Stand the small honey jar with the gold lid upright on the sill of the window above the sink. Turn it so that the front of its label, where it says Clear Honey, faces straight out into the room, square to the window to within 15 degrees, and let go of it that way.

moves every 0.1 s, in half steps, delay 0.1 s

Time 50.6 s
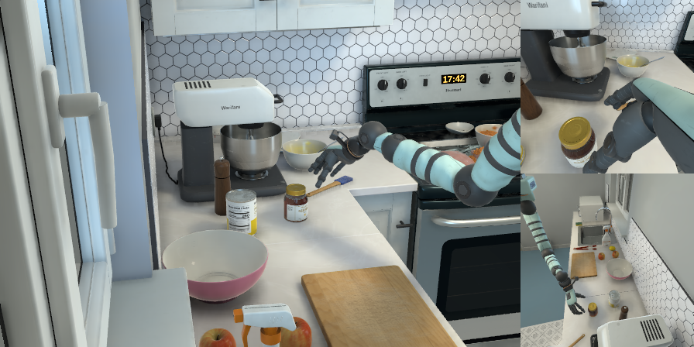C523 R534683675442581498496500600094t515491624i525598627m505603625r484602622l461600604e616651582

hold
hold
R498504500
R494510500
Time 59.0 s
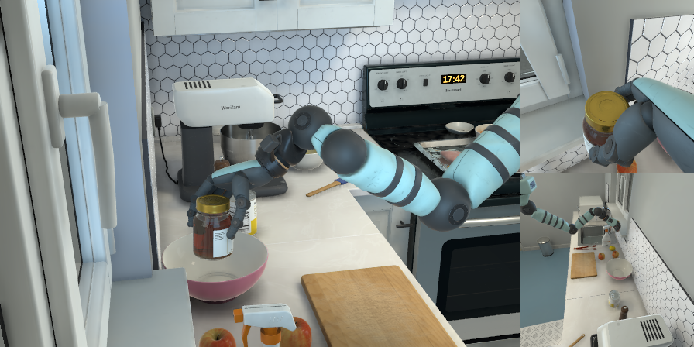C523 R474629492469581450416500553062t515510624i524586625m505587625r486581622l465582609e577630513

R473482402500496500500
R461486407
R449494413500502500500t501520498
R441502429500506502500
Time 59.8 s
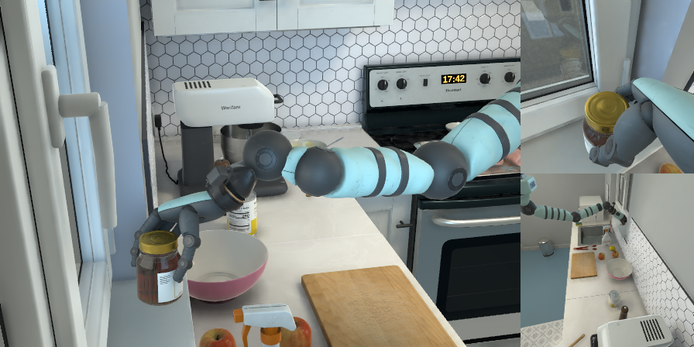C523 R455629460468581451417500556062t515510624i524586625m505587625r486581622l465582609e569607499

hold
Rt503522497
hold
hold
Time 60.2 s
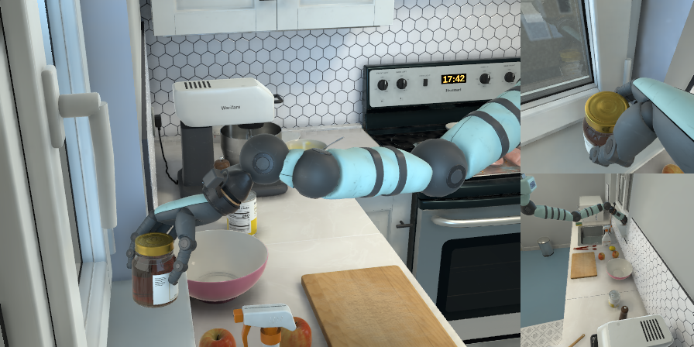C523 R454630460467581451417500556061t515510624i524586625m505587625r486581622l465582609e569606499

R498502500
R498508500t502521498
R500520500
R500532502
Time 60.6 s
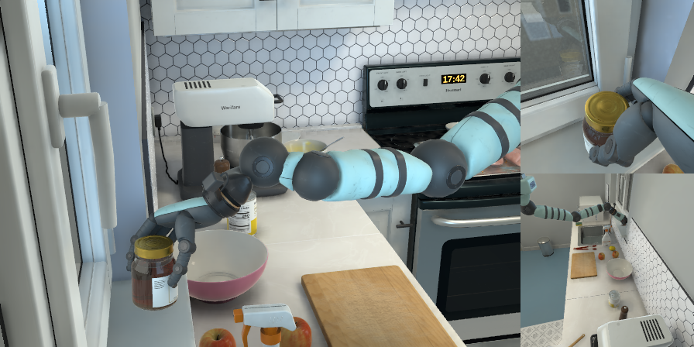C523 R454632460467581451417500556062t515510624i524586625m505587625r486581622l465582609e569606499

R500534502
R498528500
R500522500t502523497i499490500
R500518500
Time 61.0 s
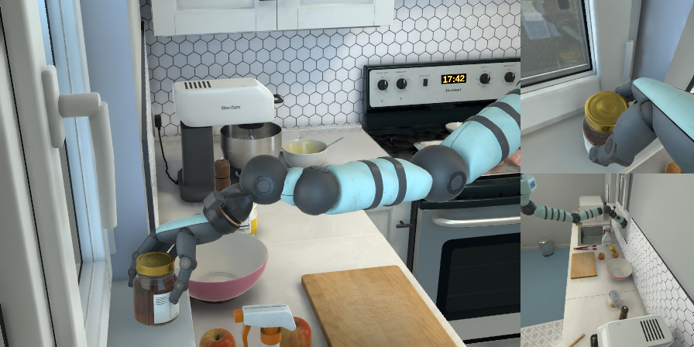C523 R454639460467581451417500556062t515510625i524586625m505587625r486581622l465582609e570609500

R500512500
R500512502
R502512502
Rt500525497
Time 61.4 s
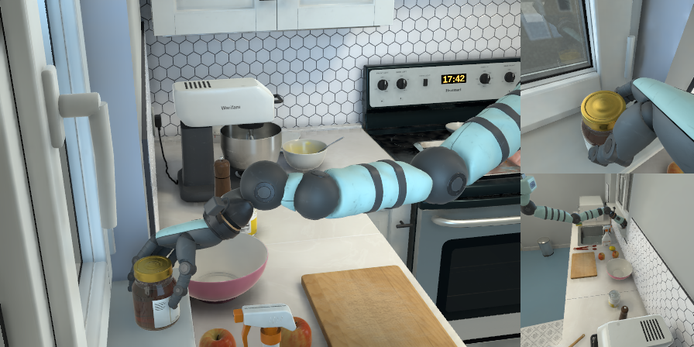C523 R454640460466580451417499556061t516510625i524586626m505586625r486580622l465582609e570610500

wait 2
R502506502t500519498i500492500m500492499
R502502504t500506500i500497500m500497500
R502500502t500499500i500501500m500501500r500501500
Rl500501500
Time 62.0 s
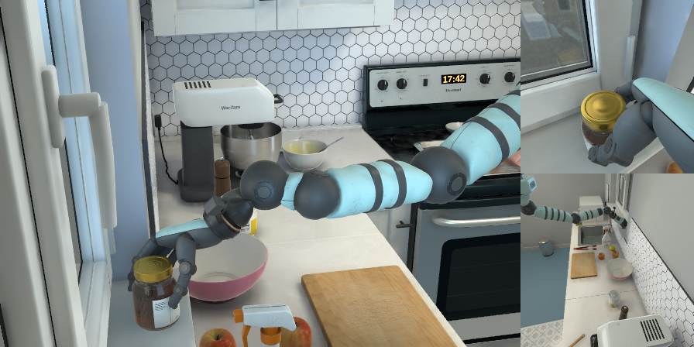C523 R454640460466581451417500556062t516509625i524586626m505586625r486580622l465582609e570610500

Ri500501500m500501500r500502500l500502500
Rt501500500i500501500m500501500r500502500
R502498504t500498500i500503500m500503500r500504500l499503500
R504492506t500492500i501508500m500506500r499508500l498507499
R506484510t499487499i501510500m500509500r499514500l498511498
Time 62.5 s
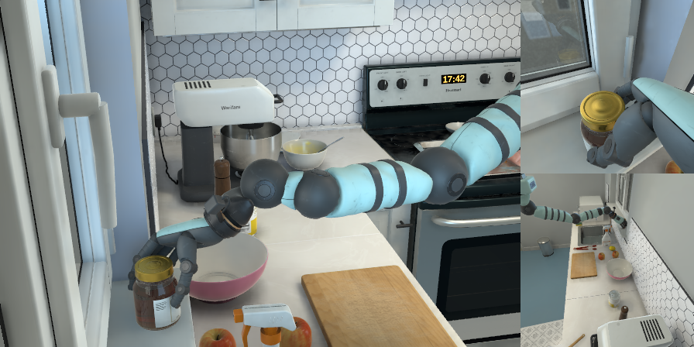C523 R454640460467581451417500556068t517506625i524589626m505589625r486584622l464585609e570610500

R508478512t499488499i501509500m500511500r499515500l498511496
R514468520t499490499i501506500m500511500r499512499l498510496
R520454528t499492499i501507499m500510500r499510499l498507497
R523440536m500506500r499507500l499507497
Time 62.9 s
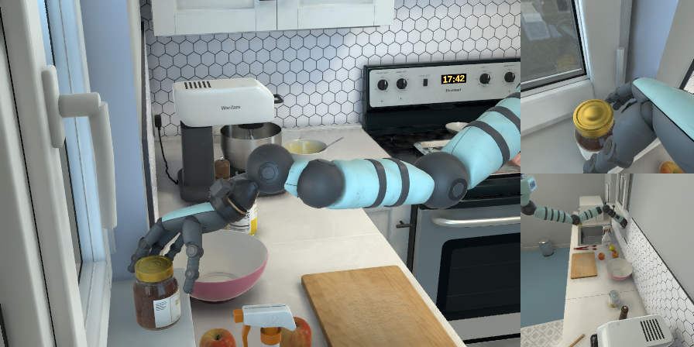C523 R457634464467581451417500556094t515492624i525601626m505602625r484600622l462596606e571613501

R527434538l499504498
R527436536r500502500
R524446530
R514464520
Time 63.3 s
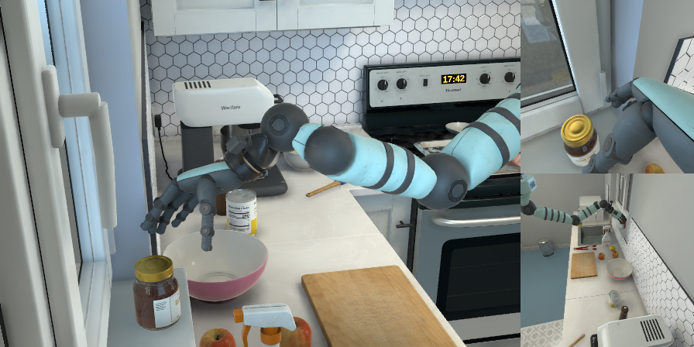C523 R463620472466580451417500556096t515488623i526605625m505606625r484606622l460601604e571613502

R506482510
R502492504
hold
R500500500
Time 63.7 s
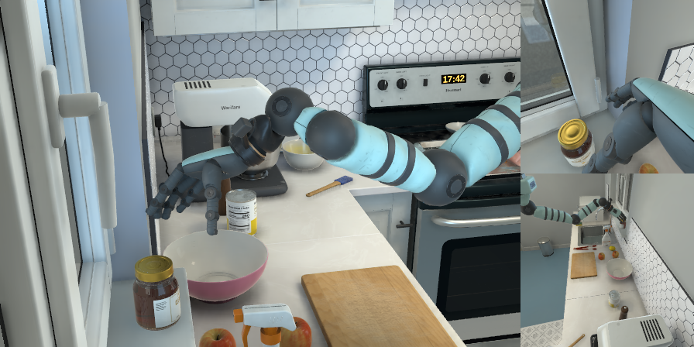C523 R464616474467581451417500556096t515488623i526605625m505606625r484607622l460602603e570611501

hold
hold
hold
hold
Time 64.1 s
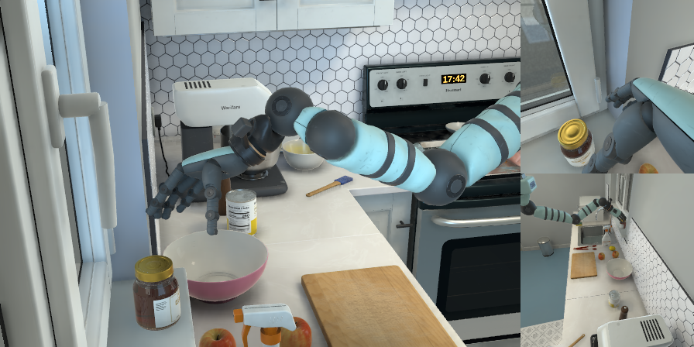C523 R464616474467581451417500556096t515488623i526605625m505606625r484607622l460602603e570611501

hold
hold
hold
hold
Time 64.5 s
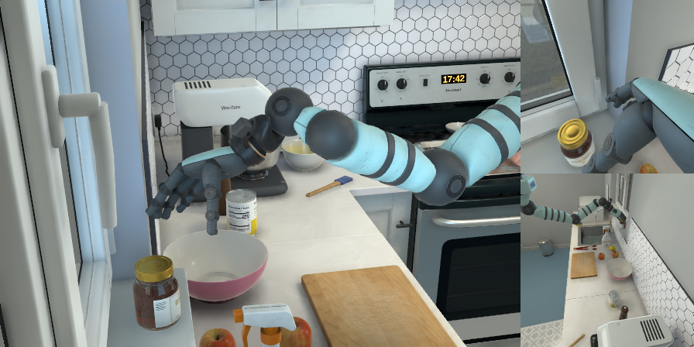C523 R464616474467581451417500556096t515488623i526605625m505606625r484607622l460602603e570611501

done
